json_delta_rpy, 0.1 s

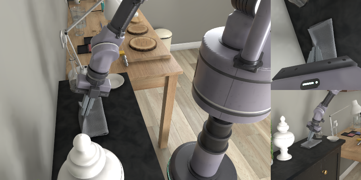R 424 474 941, 26 26 -93, -65 -67 -37, 3. Camera -26 846 1498, 41 -65 -64, -85 -53 0

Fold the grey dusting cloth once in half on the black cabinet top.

{"arm": {"position": {"x": 0.8, "y": -0.1, "z": -4.2}, "grip": 0.00}}
